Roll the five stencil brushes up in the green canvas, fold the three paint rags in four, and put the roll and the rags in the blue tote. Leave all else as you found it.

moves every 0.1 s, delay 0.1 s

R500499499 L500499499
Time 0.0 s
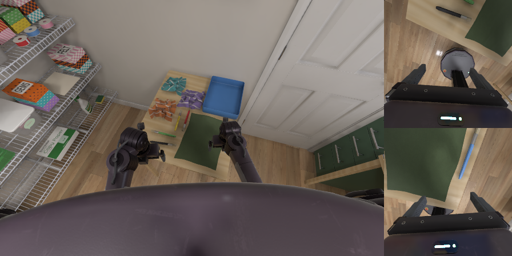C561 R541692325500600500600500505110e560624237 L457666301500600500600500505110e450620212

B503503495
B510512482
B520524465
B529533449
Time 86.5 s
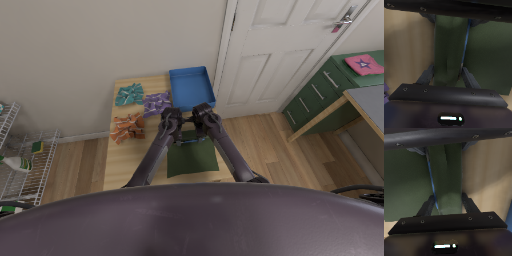C561 R511686342497600500484500599067e550620260 L484686338504600500517500401068e457621251

R500499500
hold
hold
hold
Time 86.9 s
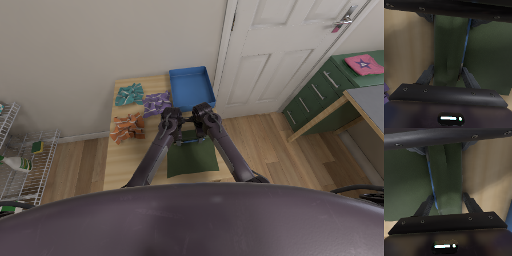C561 R511686342497600499484500599097e549620260 L485686338504600500517500401068e457621251

hold
hold
L500500499
hold
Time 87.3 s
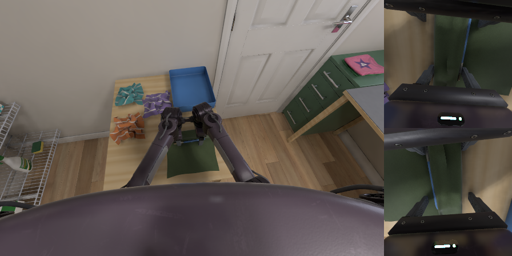C561 R511686342497600499484500599100e549620260 L485686338504600500517500401068e457621251

hold
hold
hold
hold
R500496499
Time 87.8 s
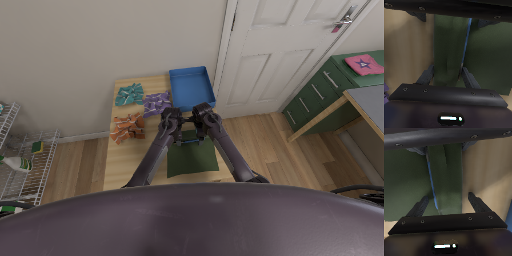C561 R511686342497600499484500599100e549620260 L484686338504600500517500401068e457621251

R500492500
R500488501
R500487503
R499490506
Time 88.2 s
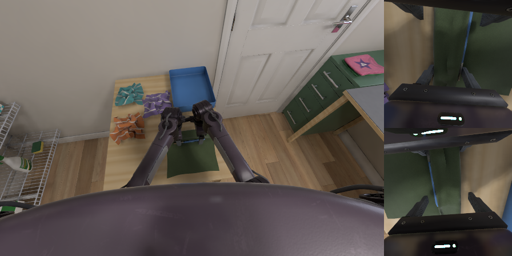C561 R511682343497600500484500599100e549620260 L485686338504600500517500401068e457621251

R498494510
R497496517
R497497522
R497498518
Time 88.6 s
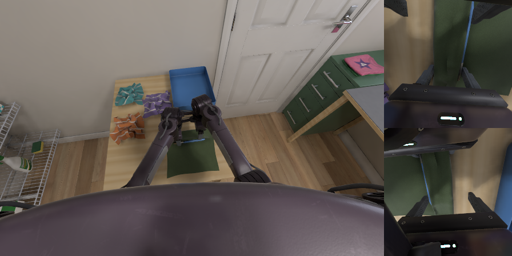C561 R510680351497600499484500599100e547617267 L485686338504600500517500401068e457621251

R498500511
R499503506
R500506503
R500507501
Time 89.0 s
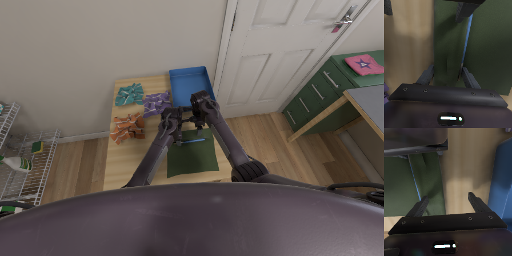C561 R509682354497600499484500599100e546615271 L485686338504600500517500401068e457621251

R500505500
R500502500
hold
hold
hold
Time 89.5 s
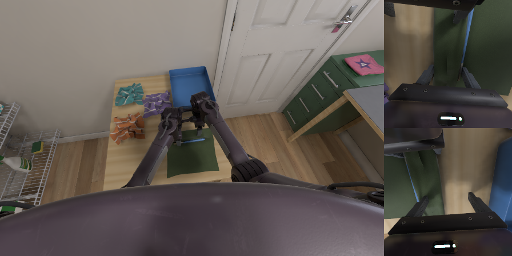C561 R509684355497600499484500599100e546615272 L485686338504600500517500401068e457621251

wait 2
R500500498
R500500497
R501500496
R501500494
R501499493
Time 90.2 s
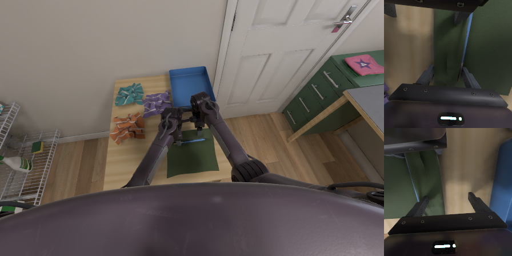C561 R509684354497600499484500599100e546616271 L485686338504600500517500401068e457621251

R501499492
R502500492
R502500492
R501499493
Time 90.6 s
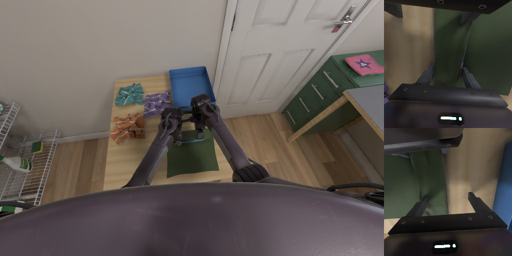C561 R510684350497600500484500599100e547617268 L485686338504600500517500401068e457621251

R500500494
R500500495
hold
R501500498
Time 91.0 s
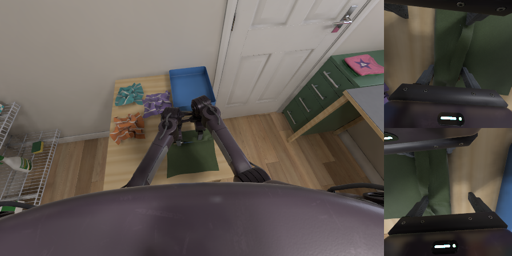C561 R510684349497600499484500599100e547618266 L485686338504600500517500401068e457621251

hold
hold
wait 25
R500500498
R500500497
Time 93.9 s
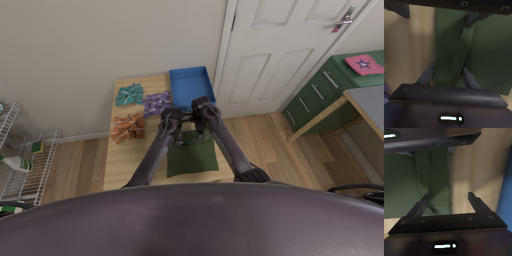C561 R510684348497600499484500599100e548618266 L485686338504600500517500401068e457621251

R500500496
R501501495
R501503494
R501505494
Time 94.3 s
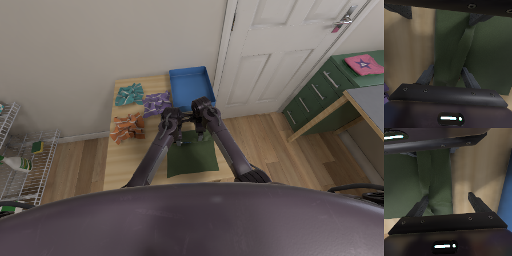C561 R510684347497600499484500599100e548619264 L485686338504600500517500401068e457621251

R501508494
R501508496
R501506497
R501503496
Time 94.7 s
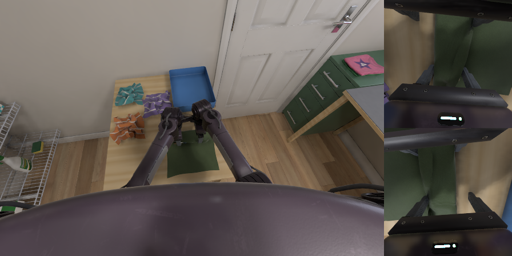C561 R511686345497600499484500599100e549619263 L485686338504600500517500401068e457621251

R501501494
R501501492
R501501492
R501500493
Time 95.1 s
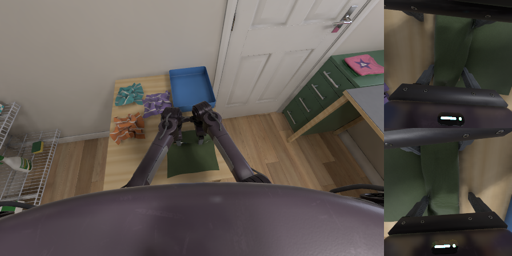C561 R511687343497600499484500599100e550620261 L485686338504600500517500401068e457621251

R500500495
R500500496
hold
hold
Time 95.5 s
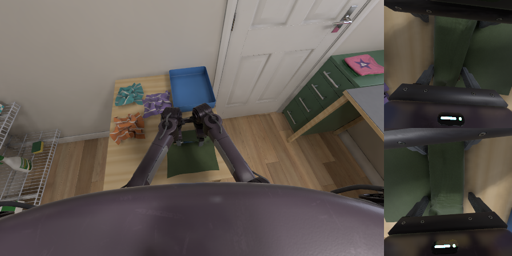C561 R511687341497600499484500599100e550621259 L485686338504600500517500401068e457621251

hold
hold
hold
hold
hold
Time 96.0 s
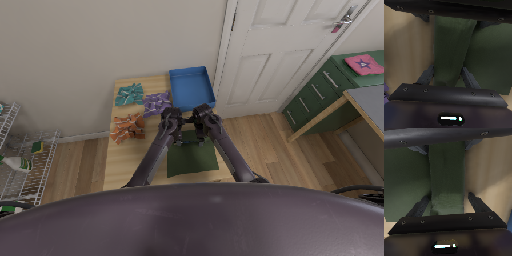C561 R511687341497600499484500599100e550621259 L485686338504600500517500401068e457621251

hold
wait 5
R501499500
R503499501
R505498502
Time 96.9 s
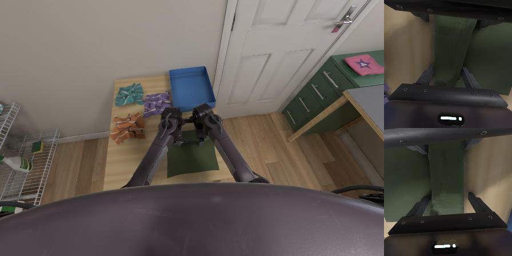C561 R512687341497600499484500599100e550620259 L485686338504600500517500401068e457621251

R505498502
R504498502
R503498501
R502499500
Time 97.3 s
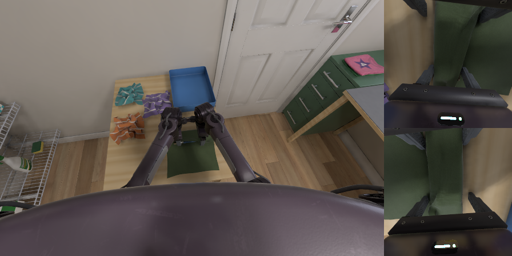C561 R514686343497600499484500599100e550620260 L485686338504600500517500401068e457621251

R501499500
hold
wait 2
R500500499500500500497
hold
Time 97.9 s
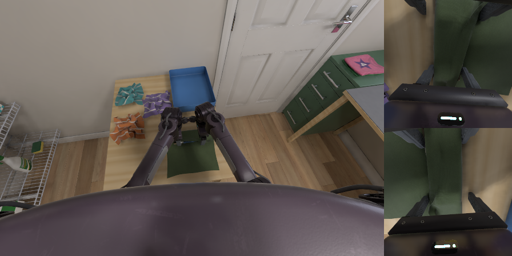C561 R514686343497600499484500599100e550620260 L485686338504600500517500401068e457621251

R500499499
hold
R500499499500500500497
hold
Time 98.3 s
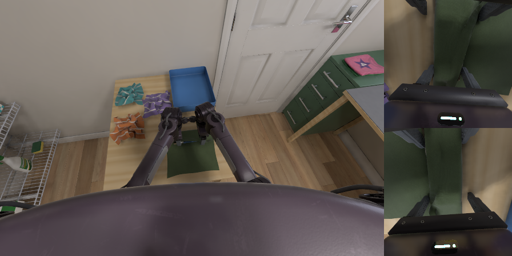C561 R514686343497600499484500599096e550620260 L484686338504600500517500401068e457621251

R500499499500500500497
hold
R500500499500500500497
R500500499
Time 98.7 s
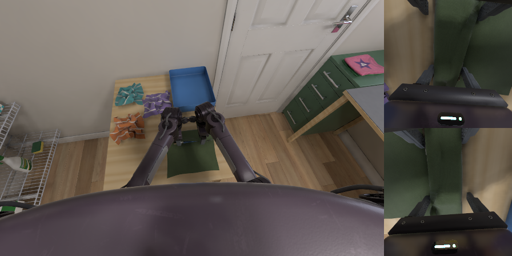C561 R514687343497600499484500599090e550620260 L485686338504600500517500401068e457621251

R500499499500500500497
hold
R500499499500500500497
hold
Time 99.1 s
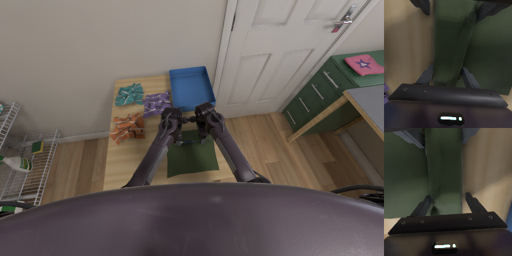C561 R514686343497600499484500599083e550620260 L485686338504600500517500401068e457621251

R500500499501500500497
hold
R500499499500500500497
hold
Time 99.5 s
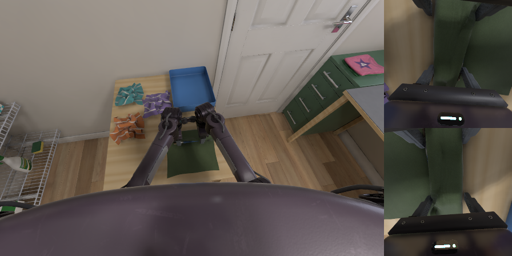C561 R514687343497600500484500599078e550620260 L484686338504600500517500401068e457621251

R500499500500500500497
hold
R500499499500500500497
hold
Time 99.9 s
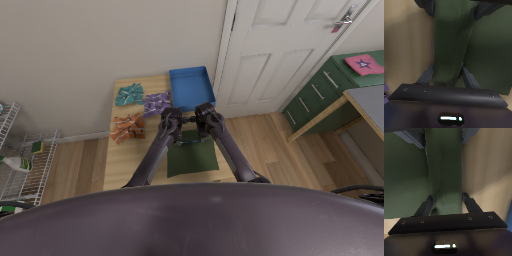C561 R514686343497600499484500599072e550620260 L484686338504600500517500401068e457621251

R500500499500500500497
hold
R500499499500500500497
hold
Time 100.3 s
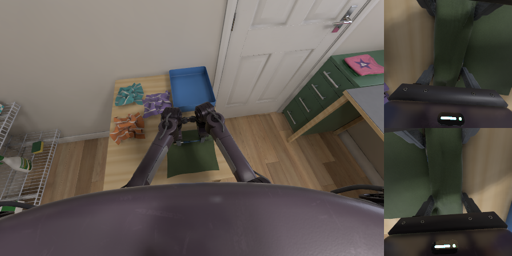C561 R514686343497600499484500599069e550620260 L484686338504600500517500401068e457621251

hold
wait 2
L500500499500500500532
R500500500
hold
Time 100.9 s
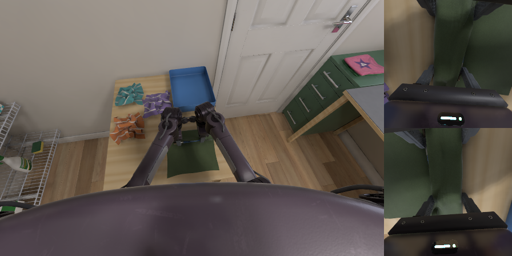C561 R514686343497600499484500599069e550620260 L484686338504600500517500401068e457621251

hold
R500500499
R500499499501500500497
hold
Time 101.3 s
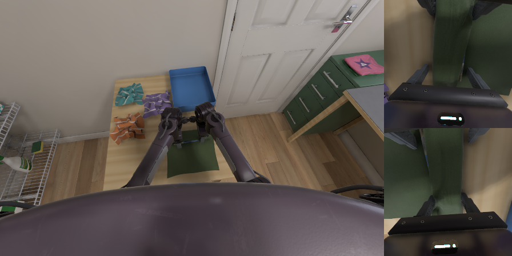C561 R514687343497600500484500599067e550620260 L485687338504600500517500401100e457621251

R500499499500500500500
hold
R500499499500500500497
hold
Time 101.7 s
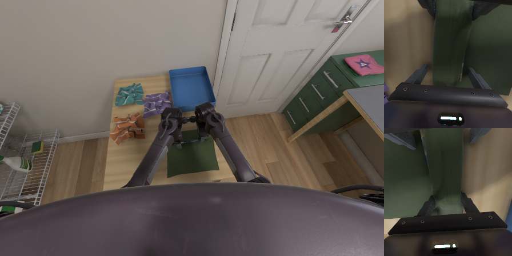C561 R514686343497600499484500599062e550620260 L485687338504600500517500401100e457621251

R500500499500500500497
hold
R500499499500500500497
hold
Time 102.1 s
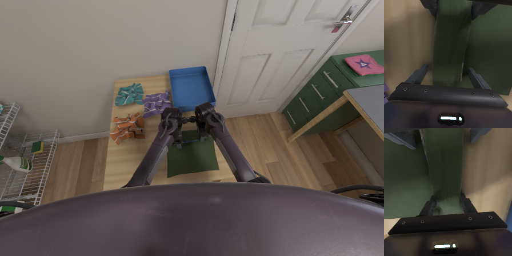C561 R514687343497600499484500599056e550620260 L485687338504600500517500401100e457621251

R500499499500500500497
hold
hold
hold
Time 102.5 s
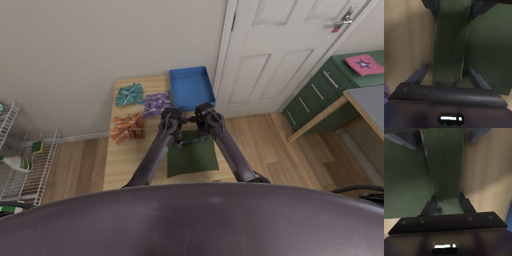C561 R514686343497600499484500599056e550620260 L485687338504600500517500401100e457621251

hold
hold
Le496500502
hold
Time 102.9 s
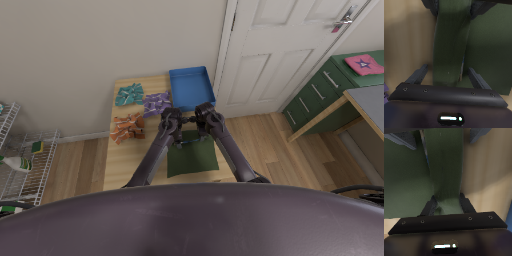C561 R514686343497600499484500599055e550620260 L485687338504600500517500401100e456621251

L499498499
L500494500
L500491500
L500488502
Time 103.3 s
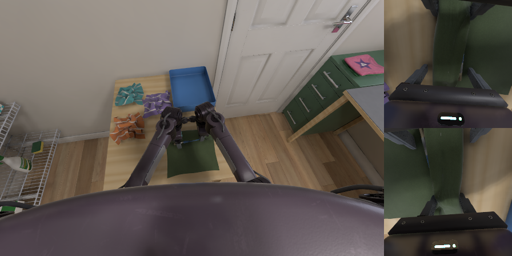C561 R514686343497600499484500599055e550620260 L485685338504600500517500401100e456621251

L501487503
L502490507
L502495512
L502497520
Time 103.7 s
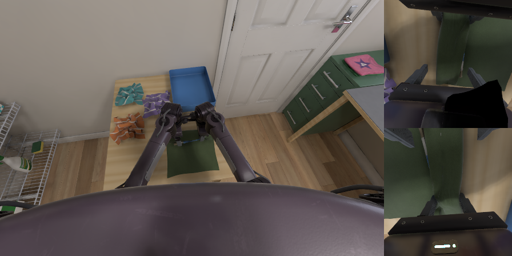C561 R514686343497600499484500599055e550620260 L485681341504600500517500401100e456620255

L502498523
L502498519
L501500512
L500503506
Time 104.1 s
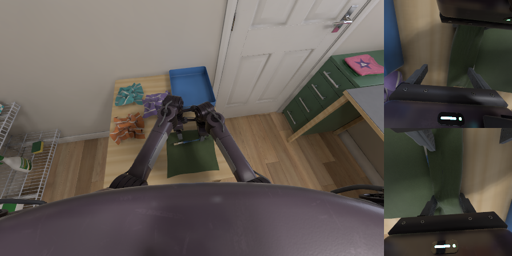C561 R514686342497600499484500599055e550620260 L486680349504600500517499401100e458617263

L499506503e497497507
R500500499500500500497 L499507502
L499506501
R500500499500500500507
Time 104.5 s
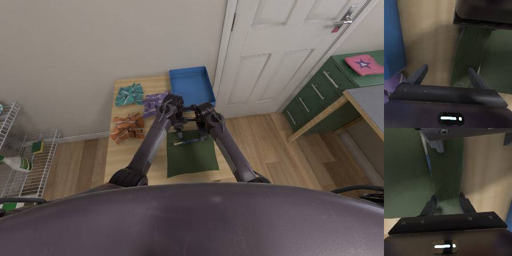C561 R514687343497600499484500599056e550620260 L486683351504600500517499401100e458616265

L500503498
hold
hold
hold
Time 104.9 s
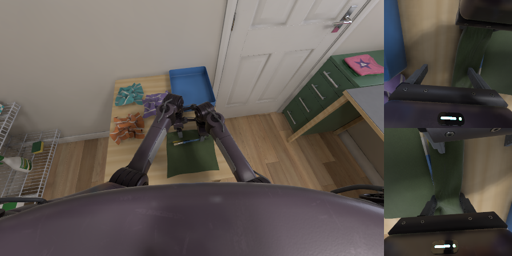C561 R514687343497600499484501599056e550620260 L486683352504600500517499401100e458616265

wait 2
L499503497
hold
L499503495
L500503493
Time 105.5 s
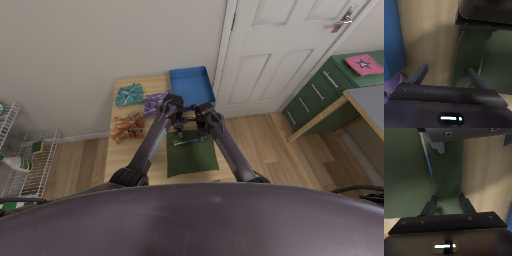C561 R514687343497600499484501599056e550620260 L486683351504600500517499401100e458616265

L500503492
L500502492
L500502492
L500501492
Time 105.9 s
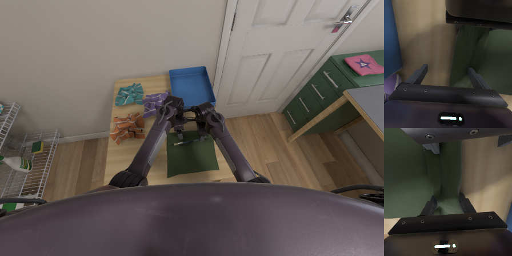C561 R514687343497600499484501599056e550620260 L486684348504600500517499401100e457618262

L500499493
L501500493
L501500493
L501499494
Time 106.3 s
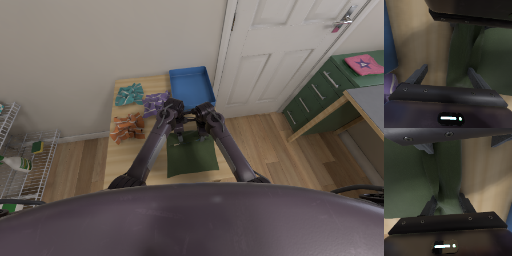C561 R514687342497600499483501599055e550620260 L486684345504600500517500401100e457619259

hold
L500500497
hold
hold
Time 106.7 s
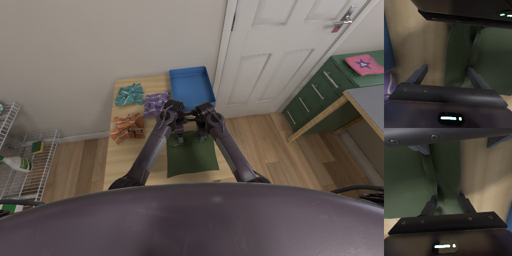C561 R514687343497600499484501599055e550620260 L487684344504600500517500401100e457619258

hold
hold
L500500498
L501500497
L501500495
